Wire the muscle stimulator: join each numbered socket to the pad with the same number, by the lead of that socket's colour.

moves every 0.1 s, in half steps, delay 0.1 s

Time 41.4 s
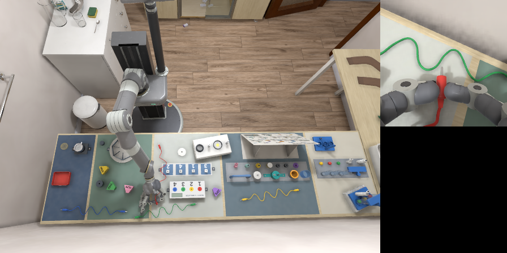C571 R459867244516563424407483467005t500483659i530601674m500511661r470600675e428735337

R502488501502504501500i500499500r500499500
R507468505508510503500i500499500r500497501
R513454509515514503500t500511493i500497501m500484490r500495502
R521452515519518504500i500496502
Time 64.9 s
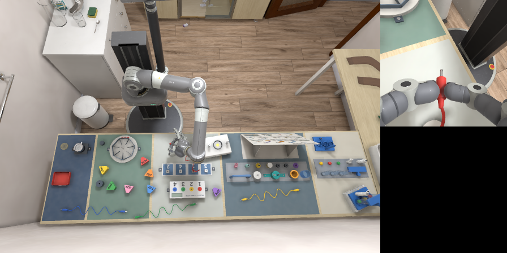C571 R489837335445574538543485589005t500483659i530595676m500511661r470594677e524770406

R587456470487488474500t500511493m500482488
R589464470487488474500t500513492m500479486
R589472470487488474500t500515490m500476483
R589482470486486471500t500517489m500474481
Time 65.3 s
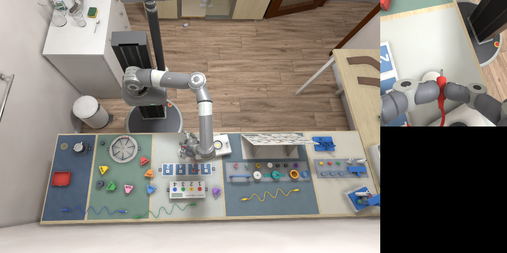C571 R509829328458587526532487594005t500483659i530595676m500511661r470594677e524763408

R589488470487486469500t500518488m500471479
R588492469489486468500t500519487m500470477
R586500468490486466500
R585506466491486467500
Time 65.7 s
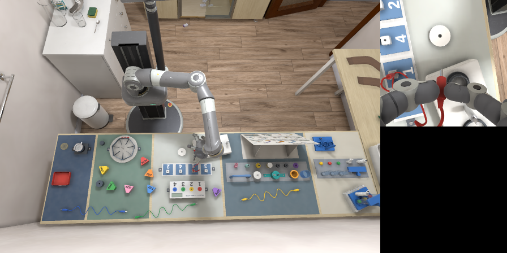C571 R529828321477596515519489598005t500483659i530595676m500510661r470594677e524762407

R584510464491486467500
R582516460491486467500
R580522456494484467500
R576526448494484467500
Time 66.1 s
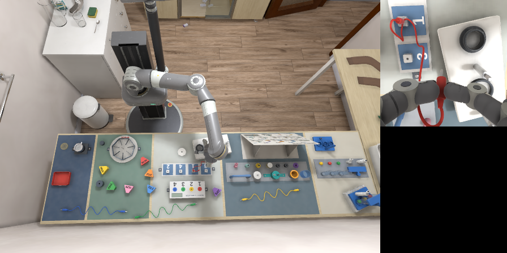C571 R548831313498600509505491599005t500483659i530595676m500510661r470594677e523764402

R570530439495486465500
R555530429497486466500
R537528416497486466500t500520486m500469477
R508526405499486467500e463518410
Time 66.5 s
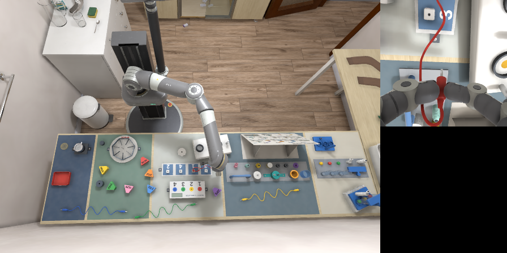C571 R561836298521597508492493599004t500483659i530595676m500510661r470594677e518767386

R478522402499486467500e456518403
R452520405500486468500
R430518415502488470500
R415518426502488472500
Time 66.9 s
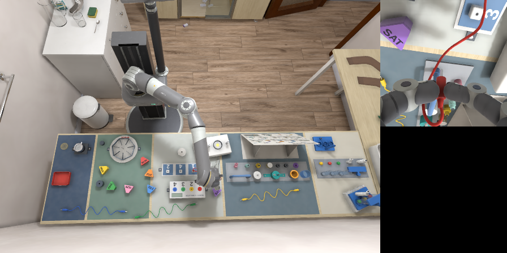C571 R553840278540591513480495598004t500483659i530595676m500510661r470594677e507769366

R406522436501490474500
R411528452502492480500
R424536466501494484500e454520451
R447540478501496491500e466528464
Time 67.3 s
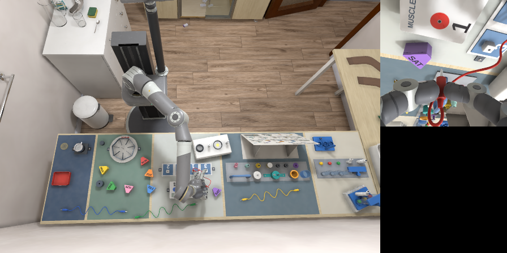C571 R535846267553583517473497596004t500483659i530595676m500510661r470594677e495771352

R468540487500498497500e483526483
R486528495
R497512500t500518488i500498501m500473481r500498500
Rt500515491i500495502m500478486r500495502
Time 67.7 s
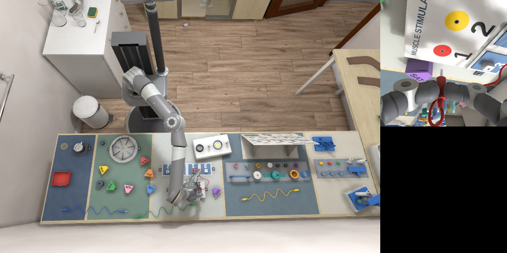C571 R531852265554582518472498596004t500483659i530594677m500510661r470593677e492775350

Rt500511493m500483490
Ri500499501r500499500
R500510500i500502499r500502499
R499528502500498500500
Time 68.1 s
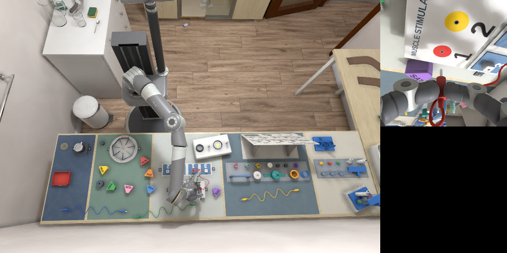C571 R531853265554582518472498596004t500483659i530592678m500510662r470591678e492776350

R499536502
R500532500500498500500i500502499r500502499
R498522499
R498518499
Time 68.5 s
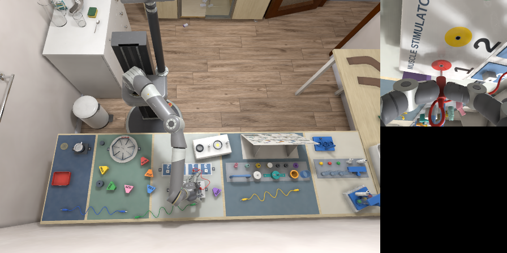C571 R531860265553582519470498595004t500483659i530593677m500510662r470593677e491779348

R500512500
hold
Rt500512493i500501500m500481488r500501500
R500502500t500514492m500479486
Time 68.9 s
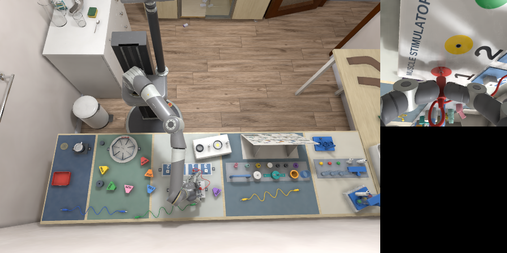C571 R531861265554582519471498596004t500483659i530595676m500510662r470595676e491780348

Rt500516491m500476484
R500504500t500518488m500472480
R500510500t500520487m500470478
R500516500t500521486m500469476
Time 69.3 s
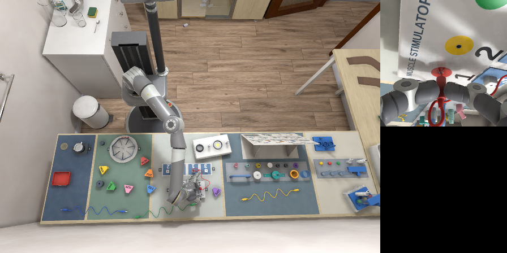C571 R531862265554582518471498596004t500483659i530595676m500510662r470595676e491781348

R500516500
R499516502499500502500
R500516500
R500514500
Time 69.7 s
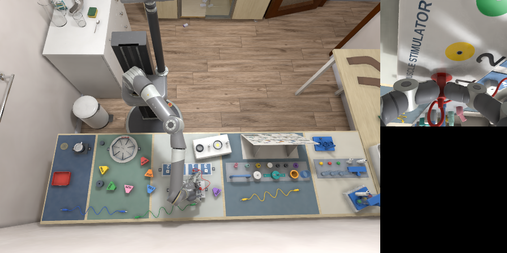C571 R531863265554583518470499596004t500483659i530595676m500511661r470595676e491781348

hold
hold
R500506500
R500500500
R500498500
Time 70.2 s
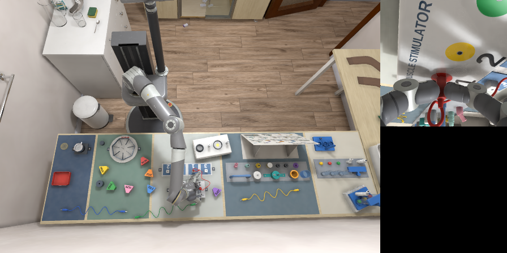C571 R530863265554583518470498596004t500483660i530595676m500511662r470595676e491781348

hold
Rt500518488i500498501m500473480r500498501
Rt500514491i500495502m500477485r500494502
Rt500510494i500496501m500484491r500496502
Rt500503498i500501500m500494497r500501500
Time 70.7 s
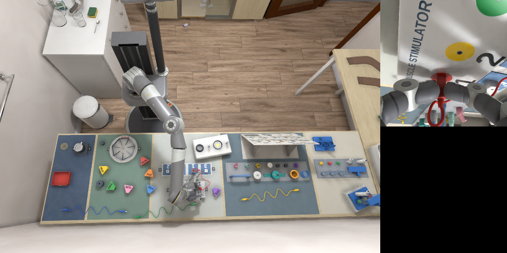C571 R530863265553583518470498596004t500483660i530591678m500510662r470591678e491781348

Rt500499500i500504499m500501500r500504498
Rt500498500m500502500
Rt500496500m500504500r500502499
Rt500495500m500505500
Rt500491499i500514492m500512499r500514493
Rt500495499i500521487m500509499r500520489
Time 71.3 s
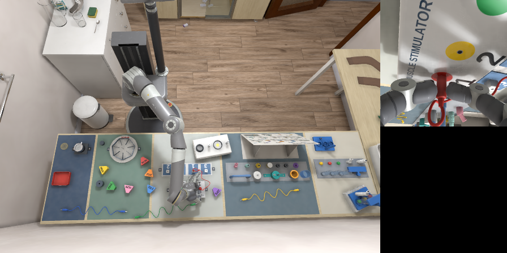C571 R531863265553583518470498596013t500479660i530595677m500515662r470596676e491781348

Rt500497499i500520487m500506499r500519488
Rt500500499i500516489r500516488
Ri500510492r500515488
Ri500506495r500514488
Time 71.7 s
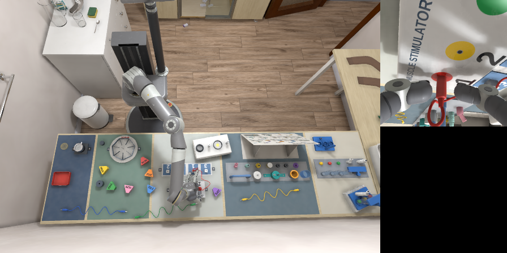C571 R531863265553583518471498596025t500475658i530620661m500523661r470618662e491781348

R497496500i500503497r500510491
R487480498i500502498r500506494
R473460496e498482496
R457446506503494500500i500501499r500502498e497470500
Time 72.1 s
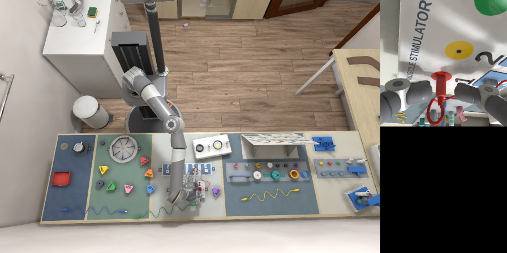C571 R529860265553583518471498596025t500475658i530624657m500523661r470629653e491778349

R451446524503488500500r500497503
R456466552504480501500r500495505
R465492578506476502500
R474506586506474502500r500497503
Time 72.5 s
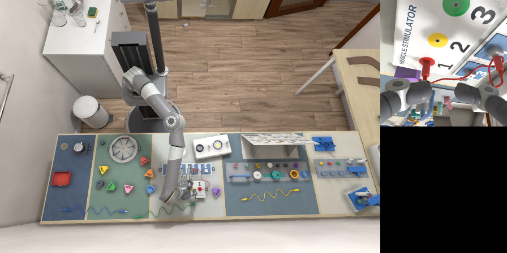C571 R519851273551582524461497592025t500475658i530624657m500523661r470627655e494769352

R479512583506476502500e525476527
R492526570506480502500e525496527
R507538553503486502500
R515538535503492502500
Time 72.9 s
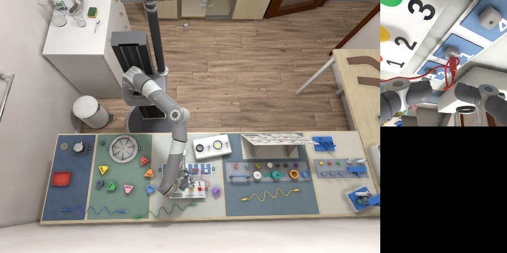C571 R516855289546582534448494585025t500475658i530624657m500523661r470625657e500767359

R513530519
R508516510
R502504504
hold
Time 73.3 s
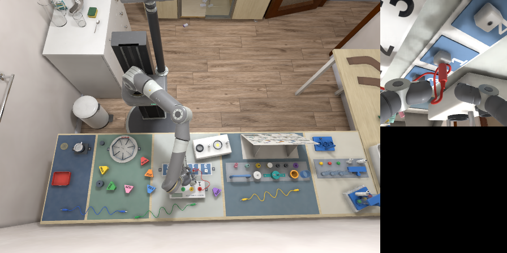C571 R518860293545582536446493584025t500475658i530624657m500523661r470625657e502768360

hold
R507514505
R516528511
R518532513
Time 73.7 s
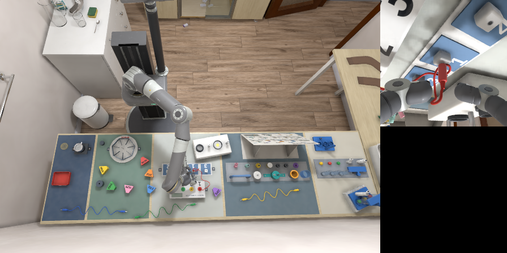C571 R519862294545582536446493584025t500475658i530624657m500523661r470625657e503770360

R515528510
R510522510
R509514509
R504508505
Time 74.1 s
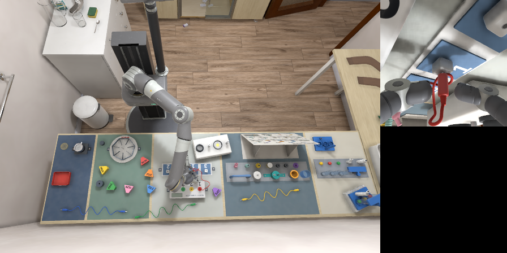C571 R522868296545582536446493584025t500475658i530624657m500523661r470625657e504773362

hold
hold
hold
Rt500505500m500494500
hold
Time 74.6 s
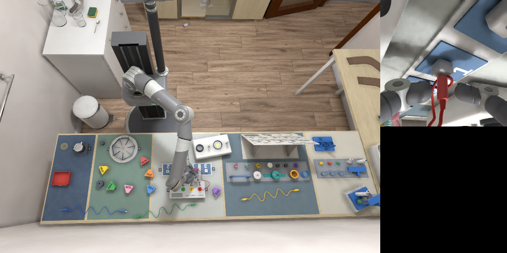C571 R522869297545582536446493584024t500475658i530624657m500523661r470625657e504773362

Rm500494500
Rt500504500m500494500
Rm500494500
Rt500503500m500494500
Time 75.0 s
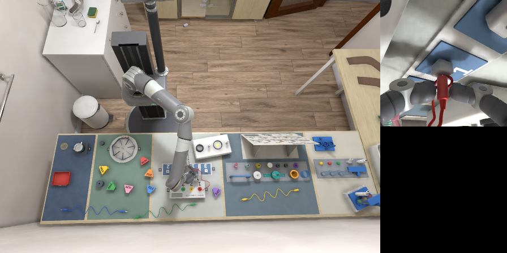C571 R522869297545582536446493584012t500480658i530624657m500515661r470625657e504773362

Rt500502498i500500501m500495497
Rt500508495i500496504m500484490r500497503
Rt500515490i500493506m500475482r500493506
Rt500516489i500493506m500473480r500491508
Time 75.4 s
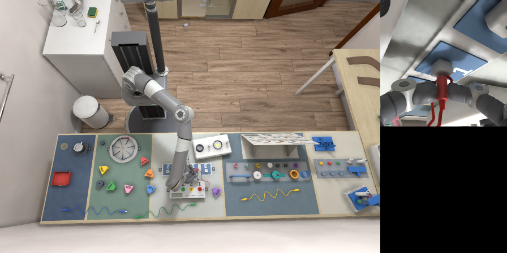C571 R522869297545582536446493584007t500482657i530621660m500512660r470622660e504773362

R501496498t500518490i500492506m500472481r500492506
R501492498i500492506r500492506
R500488500t500517490i500492506r500494504
R500484500i500492505m500472480r500498501
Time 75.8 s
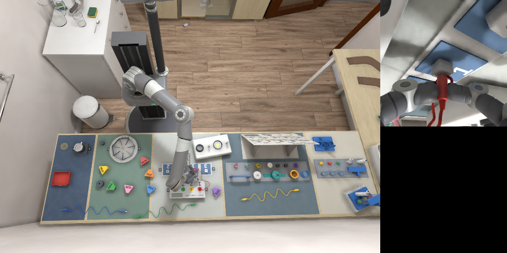C571 R523868297545582536446493584006t500483658i530612667m500512660r470608670e504773362

R500484500i500492505
R498490499i500492505r500503498
Ri500492504
hold
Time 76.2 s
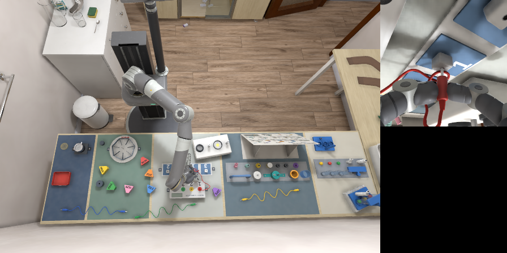C571 R523866296545582536446493584006t500483657i530602673m500512660r470604673e504772362

hold
Ri500496502r500503498
R500498500
R502498501
R504498505
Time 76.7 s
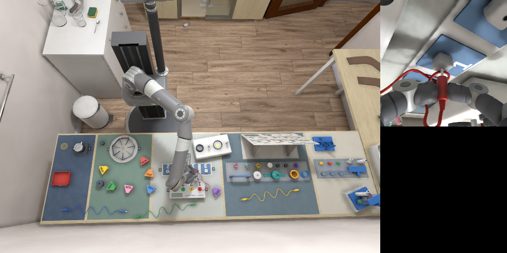C571 R523866296545582536446493584006t500483657i530596676m500512660r470605672e504771362

R509500509
R513500509
R514500512
R514502512
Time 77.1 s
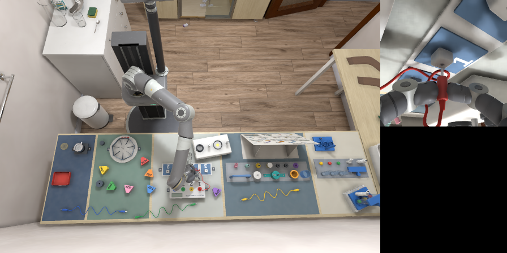C571 R525866299545582536446493584006t500483657i530595676m500512660r470605672e506771364

Re508506510
R502500501
hold
hold
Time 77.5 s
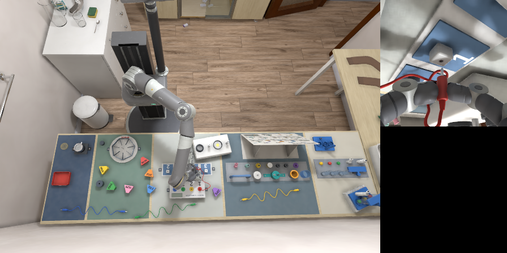C571 R526866299545582536446493584006t500483657i530595676m500512660r470605672e507772365

hold
R498494499
R495490497
R487492491
R482498487
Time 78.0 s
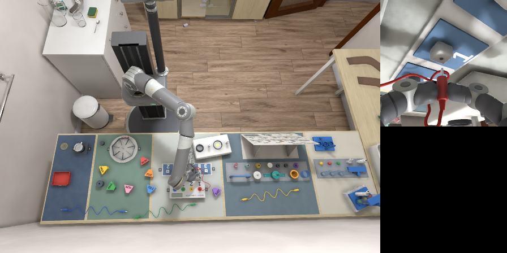C571 R525865298545582536446493584006t500483657i530595676m500512660r470605672e506771364

R484500489
R490500493
R497504498
R498508499
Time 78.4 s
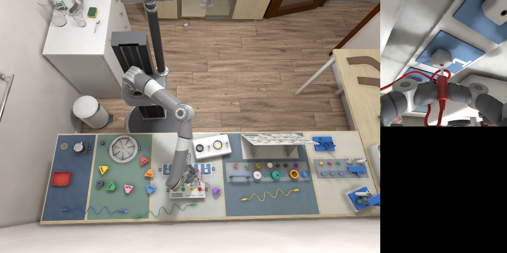C571 R523866297545582536446493584006t500483657i530595676m500512660r470605672e504771362

R498510499
R500512500
hold
hold
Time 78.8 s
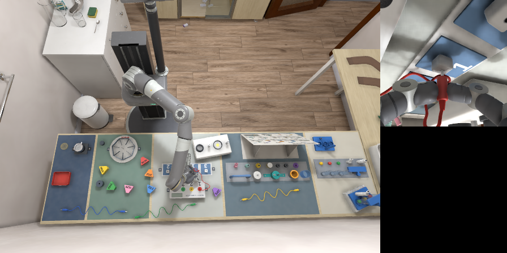C571 R523867297545582536446493584006t500483657i530595676m500512660r470605672e504772362

hold
R500510500
R500516500
R500520500
R500518500
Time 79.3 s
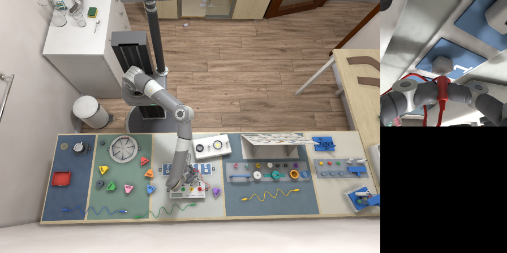C571 R523868297545582536446493584006t500483657i530595676m500512660r470605672e504773362

R498520499
R500522500
hold
hold
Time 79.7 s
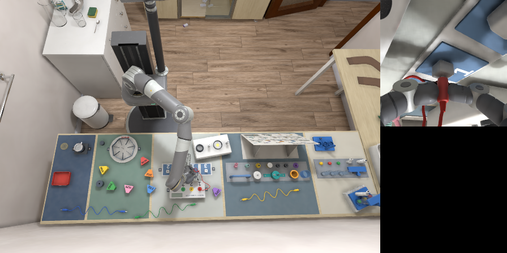C571 R523869296545582535446493584006t500483656i530595676m500513659r470605672e504774362

R500512500t500512494i500499500m500477487r500502499
R498506499t500504498i500499500m500491496r500501500
R500504500t500499500i500501500m500500501
R500502500t500498500i500501500m500501500
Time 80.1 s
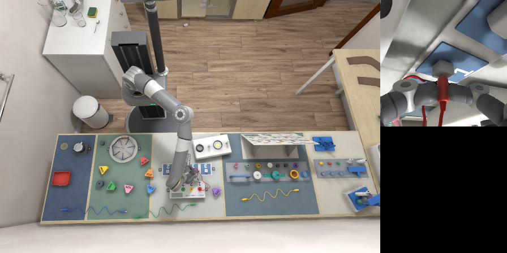C571 R523869296545582535446493584007t500483656i530594676m500513659r470606672e504774362

R500490500498494499500t500497500m500502500
R500474500497490498500t500496500m500503500e500488500
R500468500495488497500t500494501i500514492m500506500r500509494
R499472502495488497500t500496501i500517490r500515489
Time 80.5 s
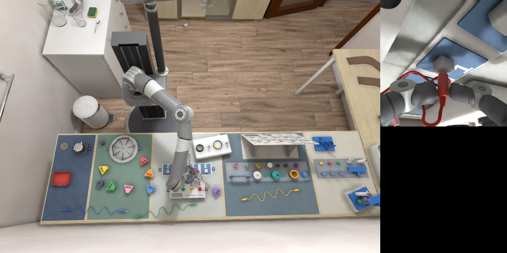C571 R523865296544582536441496581016t500478657i530599675m500518660r470607671e504771362

R497484500500492497500t500499501i500516490m500503500r500511492
R498496499i500516489r500506495
Ri500513490r500506495
Rr500507494
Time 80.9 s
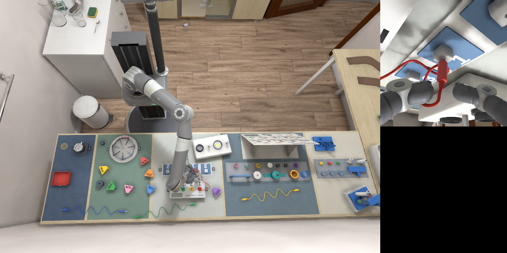C571 R522863296544582538438497579020t500477658i530619662m500521660r470618663e503769361

Rt500505500i500503497m500496500r500506495
Rm500495500
Rm500495500
Rt500504500m500495500
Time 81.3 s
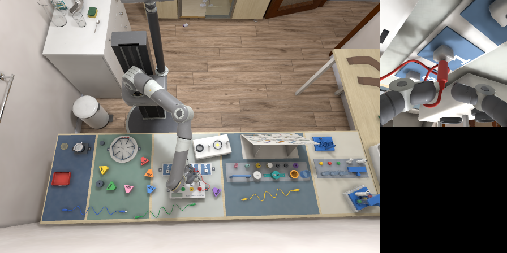C571 R522863296544582538438497579013t500481658i530620661m500517660r470624658e503769361

Rm500495500
Rt500503500m500495500
Rt500504500i500504496m500495500
Rt500504500m500495500
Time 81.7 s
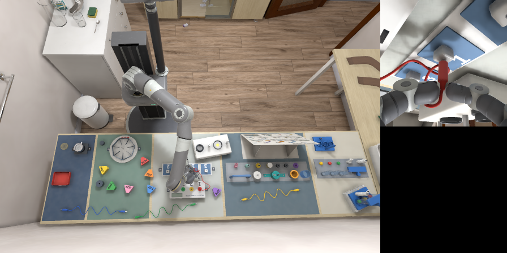C571 R522863296544582538438497579004t500484658i530621661m500511660r470624658e503769361

Rt500502498m500495497
Rt500503498i500503498m500493497r500499501
Rt500504498i500502498m500493496r500498502
R499508502t500504498i500500499m500493496r500496503
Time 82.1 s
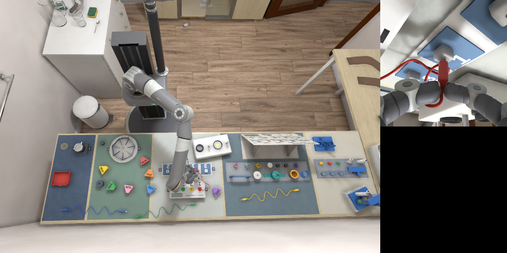C571 R522863296544582538438497579002t500485658i530621660m500510660r470624658e503769361

R500516500t500505498i500497502m500492496r500496503
R499522502t500505498i500494505r500497502
R499526502m500490496r500494504
R500528503t500506498i500495504m500489495r500494504
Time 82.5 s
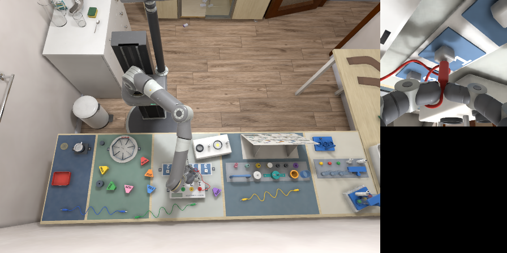C571 R523863296544582537438498579002t500485657i530617663m500511660r470619662e503770361

R499530502t500506498r500495504
R499524502i500498502m500488494
Rt500507497i500497502m500487494r500498502
Ri500499500m500486494r500497502
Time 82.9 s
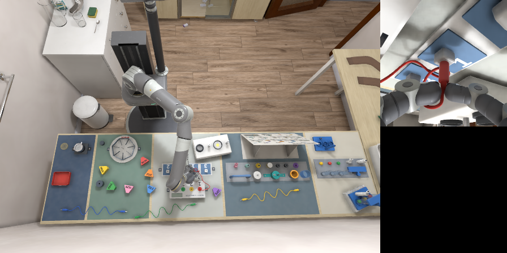C571 R523864296544582537438498579003t500485656i530614666m500511659r470613666e503771361

Rt500508497i500501499m500485493
R497520500i500498501m500484493r500498501
R498510499
R500500500t500509496i500496503m500483492r500498501
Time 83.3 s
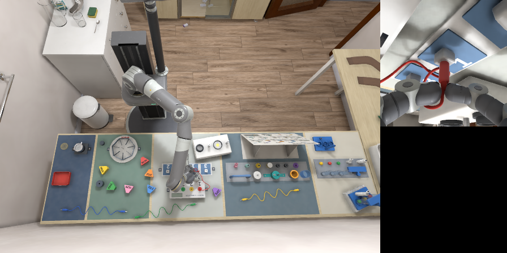C571 R523864296544582537438498579003t500486656i530612667m500511659r470610668e503770361

R500498500
R501500498500500500500t500509495i500497502m500483490r500498501
Rt500510495i500498501m500482489r500498501
hold
Rt500510494i500499500m500481488r500498501
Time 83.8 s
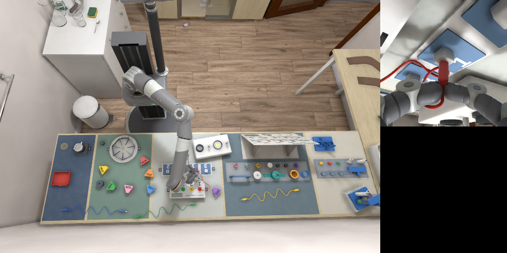C571 R523864296543582537438497579000t500487657i530607670m500510660r470607670e503770361

Rt500505496i500504498m500488492r500504498
Rt500496500i500512492m500501497r500511493
Rt500489502i500515488m500511499r500514490
Rt500488502i500510492m500513500r500513490
Rt500491500i500507494m500511501
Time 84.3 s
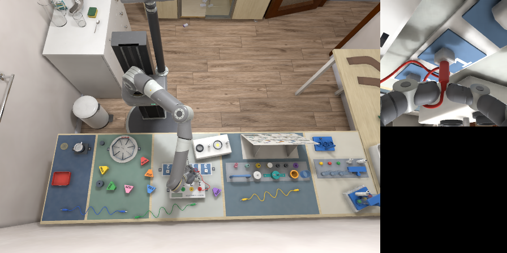C571 R523864296543582537438497578016t500479658i530621660m500518659r470620660e503770361

Rt500496500m500505501
Rm500501501
R498496499
R484482491m500499500
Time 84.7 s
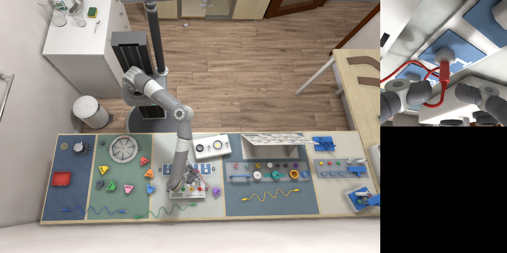C571 R523864296543582537438497578025t500475658i530624657m500523660r470624657e503770361

R465464480
R440456470498500503500
R419458465496500509500e476478478
R408466465497500515500
